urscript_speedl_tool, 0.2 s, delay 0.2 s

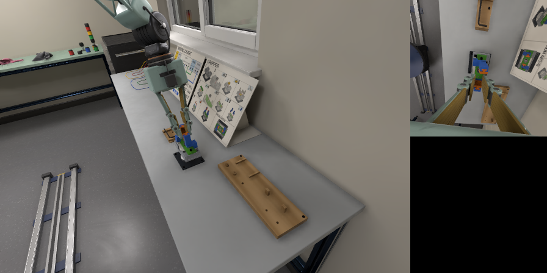R -115 413 624, 17 97 -19, 89 -6 46, 21. Base. Camera 557, -5 58 81, 100 8 0

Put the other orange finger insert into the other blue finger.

speedl(in_tool([-0.004, 0.001, -0.014, 0.00, 0.00, 0.00]), a=5)
rq_move(203)
set_base([0.000, 0.000, 0.00])
